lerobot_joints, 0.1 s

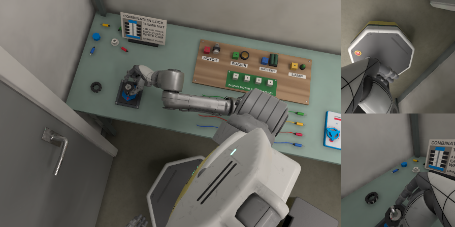R joints -9 26 -20 123 1 -54 87, 527 -247 867, 40 59 -71, 79 -61 -6, 31, tips 13 15 134, 17 76 136, 7 49 68, -12 46 60. L joints -22 34 -15 89 -95 78 -108, 216 181 728, -13 -99 2, 16 0 99, 104, tips 9 10 133, 25 -112 135, 6 -113 135, -11 -113 131. Torso joints 795. Base. Camera 162 35 1920, 14 -25 -96, -85 -52 1
{"right_j1.pos": -9.5, "right_j2.pos": 26.1, "right_j3.pos": -20.1, "right_j4.pos": 123.3, "right_j5.pos": 1.1, "right_j6.pos": -54.3, "right_j7.pos": 87.0, "right_grip.pos": 30, "right_thumb_x.pos": 12.9, "right_thumb_y.pos": 15.4, "right_thumb_z.pos": 133.5, "right_index_x.pos": 17.0, "right_index_y.pos": 76.1, "right_index_z.pos": 135.9, "right_middle_x.pos": 7.2, "right_middle_y.pos": 49.0, "right_middle_z.pos": 67.9, "right_ring_x.pos": -11.6, "right_ring_y.pos": 46.2, "right_ring_z.pos": 60.0, "left_j1.pos": -22.4, "left_j2.pos": 34.0, "left_j3.pos": -15.1, "left_j4.pos": 89.1, "left_j5.pos": -95.1, "left_j6.pos": 78.3, "left_j7.pos": -107.7, "left_grip.pos": 100, "left_thumb_x.pos": 8.8, "left_thumb_y.pos": 9.9, "left_thumb_z.pos": 133.1, "left_index_x.pos": 24.9, "left_index_y.pos": -112.5, "left_index_z.pos": 134.8, "left_middle_x.pos": 6.5, "left_middle_y.pos": -112.6, "left_middle_z.pos": 135.3, "left_ring_x.pos": -11.4, "left_ring_y.pos": -113.2, "left_ring_z.pos": 131.3, "t1.pos": 794.7, "forward.pos": 0.0, "left.pos": 0.0, "turn_left.pos": 0.0}

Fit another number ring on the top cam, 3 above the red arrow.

{"right_j1.pos": -10.1, "right_j2.pos": 26.9, "right_j3.pos": -19.3, "right_j4.pos": 125.1, "right_j5.pos": 1.7, "right_j6.pos": -55.5, "right_j7.pos": 87.3, "right_grip.pos": 37, "right_thumb_x.pos": 11.9, "right_thumb_y.pos": 9.9, "right_thumb_z.pos": 133.6, "right_index_x.pos": 17.0, "right_index_y.pos": 84.7, "right_index_z.pos": 135.4, "right_middle_x.pos": 7.2, "right_middle_y.pos": 48.5, "right_middle_z.pos": 70.9, "right_ring_x.pos": -11.6, "right_ring_y.pos": 45.2, "right_ring_z.pos": 63.0, "left_j1.pos": -22.5, "left_j2.pos": 34.0, "left_j3.pos": -15.1, "left_j4.pos": 89.2, "left_j5.pos": -95.1, "left_j6.pos": 78.3, "left_j7.pos": -107.7, "left_grip.pos": 100, "left_thumb_x.pos": 8.8, "left_thumb_y.pos": 9.9, "left_thumb_z.pos": 133.1, "left_index_x.pos": 24.9, "left_index_y.pos": -112.5, "left_index_z.pos": 134.8, "left_middle_x.pos": 6.5, "left_middle_y.pos": -112.5, "left_middle_z.pos": 135.3, "left_ring_x.pos": -11.4, "left_ring_y.pos": -113.2, "left_ring_z.pos": 131.3, "t1.pos": 794.7, "forward.pos": 0.0, "left.pos": 0.0, "turn_left.pos": 0.0}
